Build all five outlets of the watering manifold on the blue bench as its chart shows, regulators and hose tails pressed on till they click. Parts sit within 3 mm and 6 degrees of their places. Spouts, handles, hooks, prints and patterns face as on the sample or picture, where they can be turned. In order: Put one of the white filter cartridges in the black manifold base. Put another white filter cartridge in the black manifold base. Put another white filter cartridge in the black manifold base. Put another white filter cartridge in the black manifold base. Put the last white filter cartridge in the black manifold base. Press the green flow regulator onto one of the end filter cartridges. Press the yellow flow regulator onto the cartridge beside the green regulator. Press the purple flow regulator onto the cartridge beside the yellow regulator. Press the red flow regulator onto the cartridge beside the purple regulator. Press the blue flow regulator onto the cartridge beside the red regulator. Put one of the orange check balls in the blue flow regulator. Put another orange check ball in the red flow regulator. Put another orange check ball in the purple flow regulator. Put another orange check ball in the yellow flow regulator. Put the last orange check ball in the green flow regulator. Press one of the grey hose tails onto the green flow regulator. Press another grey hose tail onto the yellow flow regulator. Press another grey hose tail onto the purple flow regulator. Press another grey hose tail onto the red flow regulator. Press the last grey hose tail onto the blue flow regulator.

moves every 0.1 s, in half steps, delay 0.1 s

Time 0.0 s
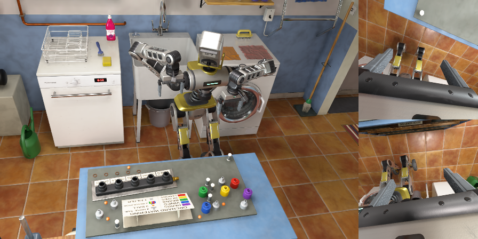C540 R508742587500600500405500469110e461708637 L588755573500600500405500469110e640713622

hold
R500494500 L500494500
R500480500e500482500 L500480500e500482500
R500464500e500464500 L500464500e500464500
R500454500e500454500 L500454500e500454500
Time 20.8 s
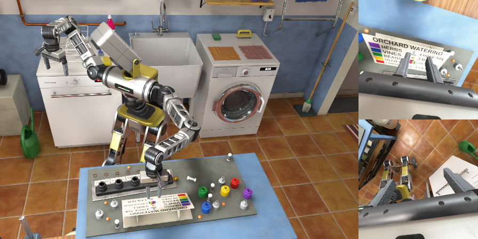C540 R359726599500600500411500545110e361692668 L494777448503599483402500482035e532740515

L518512524496488499500
L535522547491476497500
L547526558490472498500
L545524558490472498500
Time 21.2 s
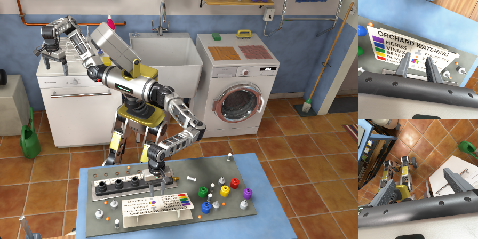C540 R359726599500600500411500545110e361692668 L501781456507597478405500469035e543743521

L543524558491472495500
L543526558491472495500
L543526558491470495500
L543526558493470495500
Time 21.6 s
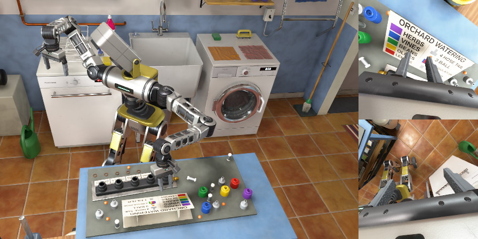C540 R359726599500600500411500545110e361692668 L510786468516595473414500449035e555744531

L543524558493472495500
L543524556493472493500
L543526558493472493500
L543526556493472493500
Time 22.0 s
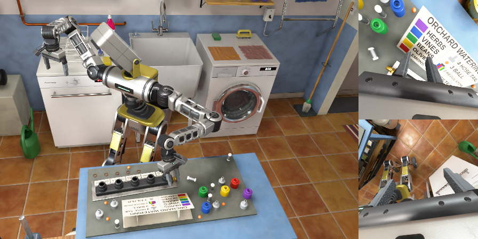C540 R359726599500600500411500545110e361692668 L520792481526592472427500432035e563744540

L543526556493472493500
L541526559495472493500
L543524558495472491500
L543524556495472491500
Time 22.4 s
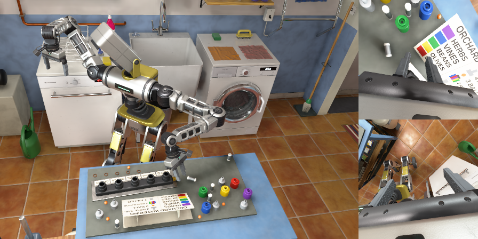C540 R359726599500600500411500545110e361692668 L529797494537589474443500418035e568743549

L543526556497472490500
L543526558497472490500
L543524558497472490500
L540522555497472490500e512498525
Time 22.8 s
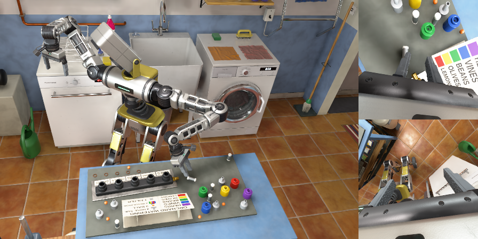C540 R359726599500600500411500545110e361692668 L539803506548585480462500408035e571741556

L525514533
L507506509500494498500
hold
L498500500
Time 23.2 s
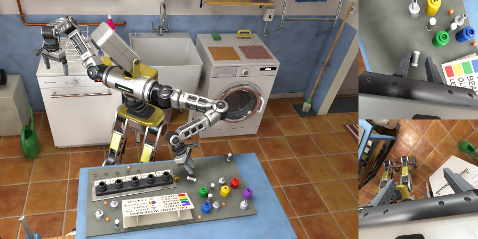C540 R359726599500600500411500545110e361692668 L542805510552584483469500405035e572741558

L500504500
L500530500
L500558500
L500570500
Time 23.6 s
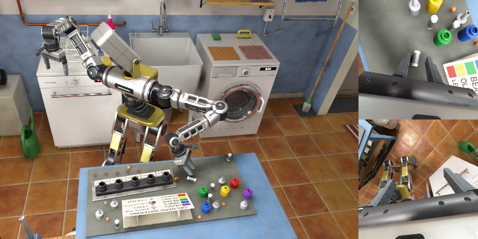C540 R359726599500600500411500545110e361692668 L542811510552584483469500405035e571742555

L498568500
L498550500
L500530500
L500514500
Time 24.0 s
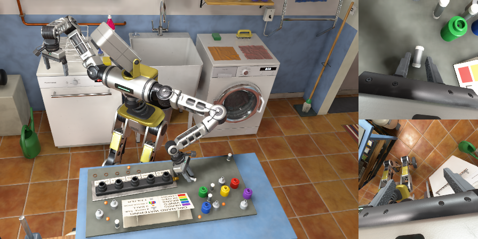C540 R359726599500600500411500545110e361692668 L542822510552584483469500405035e569744551

hold
hold
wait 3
L502498500
hold
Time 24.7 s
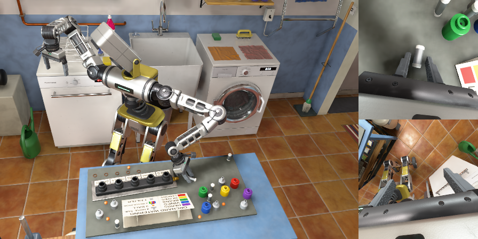C540 R359726599500600500411500545110e361692668 L542823510552584483469500405035e569744551

hold
hold
L500500500500500500480
hold
hold
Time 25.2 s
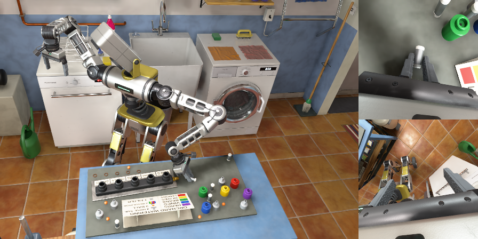C540 R359726599500600500411500545110e361692668 L542823510552584483469500405018e569744551

hold
L500490500
L500472500500500500495
L500460500
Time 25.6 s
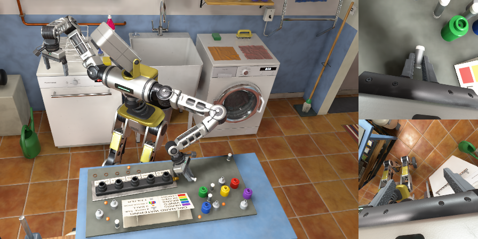C540 R359726599500600500411500545110e361692668 L542820510552584483469500405018e570743552

L500458498
L503468506503500508500
L508484515507500523500
L511496523509500533500e521482572
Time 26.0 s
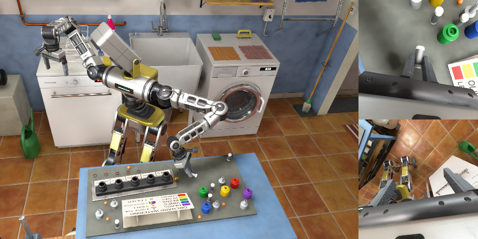C540 R359726599500600500411500545110e361692668 L543813512545588485469500405018e573740559

L512500525512500537500e519484576
L512500525512500537500e513488571
L512500525512500537500e510488569
L512500525512500537500e505492558
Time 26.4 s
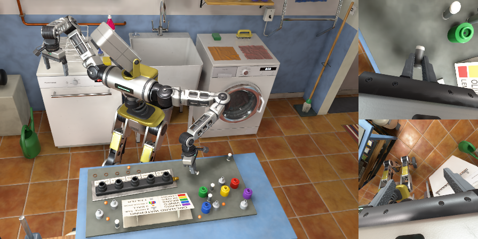C540 R359726599500600500411500545110e361692668 L545813517520598493469500405018e576737575

L511500523511500535500e504498552
L513500522511500535500
L514500524511500535500
L512502525512500537500
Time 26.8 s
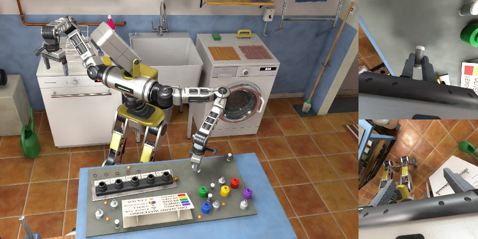C540 R359726599500600500411500545110e361692668 L548813522493600502469500405018e576736585

L512500525512500537500
L512500525513500534500
L512500525513502534500e500516514
L512500525512502537500e501524506
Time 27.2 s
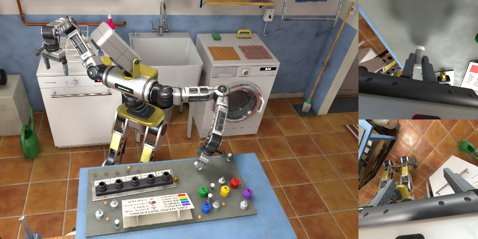C540 R359726599500600500411500545110e361693668 L550813528467594511469500405018e576739589

L512500525512500537500
L512500525511500535500
L512502525511500535500
L512500525511500535500
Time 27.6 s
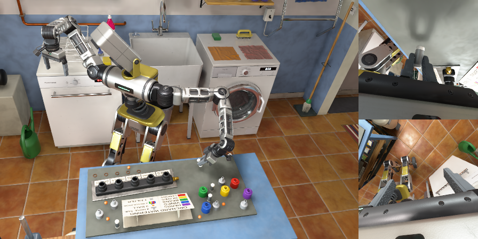C540 R359726599500600500411500545110e361692668 L553813533442580518469500405018e577743589

L512500525513500534500
L512500525513502534500
L512500525511502535500
L509508519508500527500
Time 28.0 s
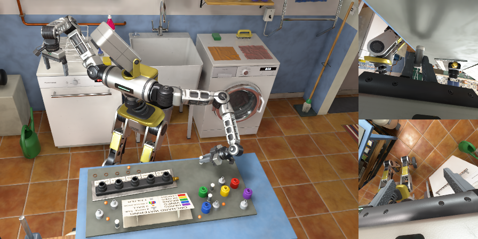C540 R359726599500600500411500545110e361692668 L556813538424560525468500405018e577746584

L505520509504500514500e499522482
L500524502
L500520500
L500512500
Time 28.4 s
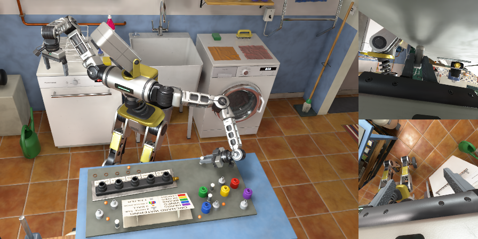C540 R359726599500600500411500545110e361692668 L556817539420554526468500405018e576750581

L500506500
hold
hold
L500500500500500500517
hold
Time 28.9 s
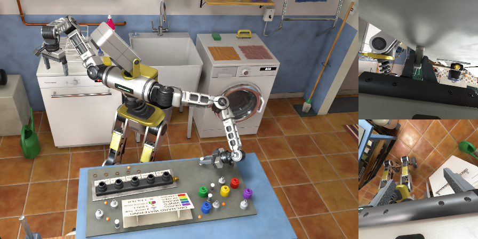C540 R359726599500600500411500545110e361692668 L556818539420555526468500405020e576750581

hold
hold
L500486500
L500462500
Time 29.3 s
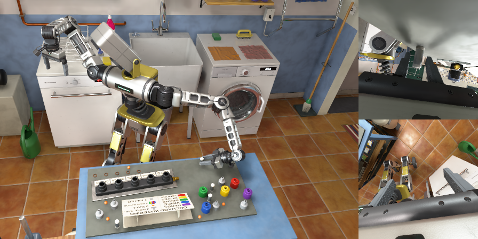C540 R359726599500600500411500545110e361692668 L556817539420554526468500405035e576749582

L500444500
L500438500
L500450500
L500476500
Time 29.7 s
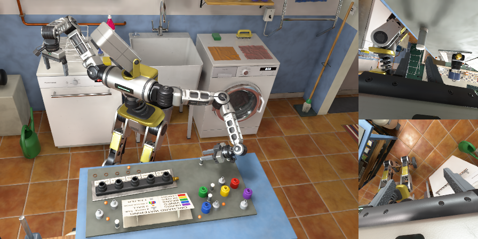C540 R359726599500600500411500545110e361692668 L556805539421555526468500405035e577745586

hold
hold
hold
hold
L498500500496502484500
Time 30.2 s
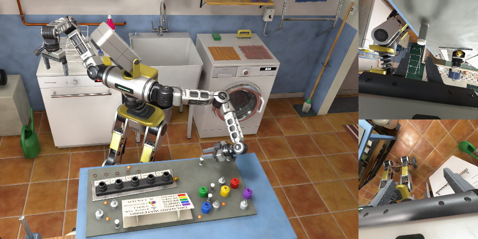C540 R359726599500600500411500545110e361692668 L556804539420555526468500405035e577745586

L496498503489506469500
L496498503487508466500e497484535
L496498501487508466500
L498498500487506466500
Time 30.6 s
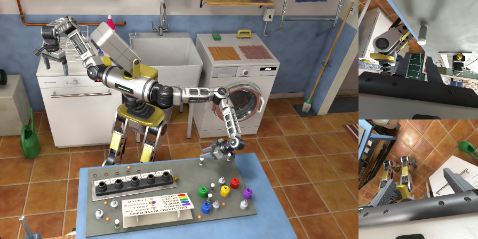C540 R359726599500600500411500545110e361692668 L556804540435572525464500407035e576741593

L498496502487506466500
L498496500487508466500
L498498500485508466500
L498502500485508466500
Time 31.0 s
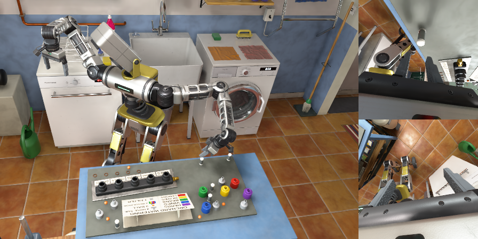C540 R359726599500600500411500545110e361692668 L555803540457588519459500409035e575736600

L498504500485506466500e492486527
L500510498483506466500
L503514495483508468500
L508514497483508468500
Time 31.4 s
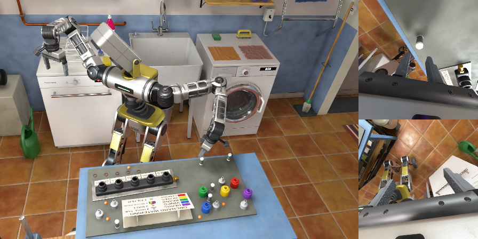C540 R359726599500600500411500545110e361692668 L555805539482598509454500411035e573733604

L508512497483508470500
L504508497489504481500
hold
hold
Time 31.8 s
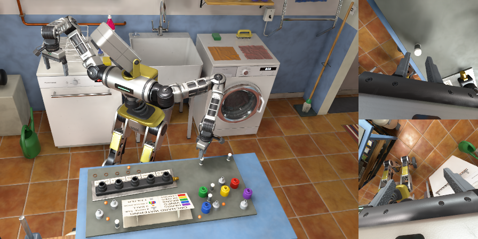C540 R359726599500600500411500545110e361692668 L556807539500600500451500413035e572731606

hold
hold
hold
L502520502e502510500
L503536504e503514495
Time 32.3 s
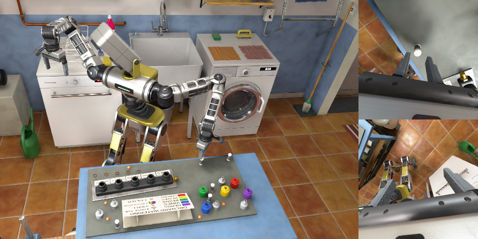C540 R359726599500600500411500545110e361693668 L556809539500600500451500413035e572731606

L502534502
L502524500
L500512500
L500504500
